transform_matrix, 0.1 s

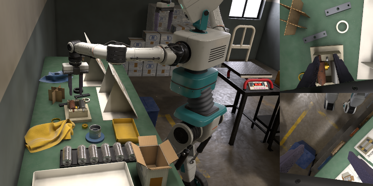R 420 -133 397, 0 0 -100, 0 100 0, 128. L 436 546 106, 0 0 -100, -42 -91 0, 41. Base. Camera -694 1315 769, 59 -68 -43, -72 -68 9
right matrix: -1.000 0.001 -0.001 0.420 0.001 1.000 0.002 -0.133 0.001 0.002 -1.000 0.397; gripper: 0.128
left matrix: 0.907 -0.421 0.005 0.436 -0.421 -0.907 0.000 0.546 0.004 -0.002 -1.000 0.106; gripper: 0.041
base: 0.000 0.000 0.000

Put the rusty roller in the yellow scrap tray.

right matrix: -1.000 0.001 0.000 0.420 0.001 1.000 0.001 -0.133 0.000 0.001 -1.000 0.397
left matrix: 0.888 -0.459 -0.002 0.405 -0.459 -0.888 0.005 0.581 -0.004 -0.003 -1.000 0.118
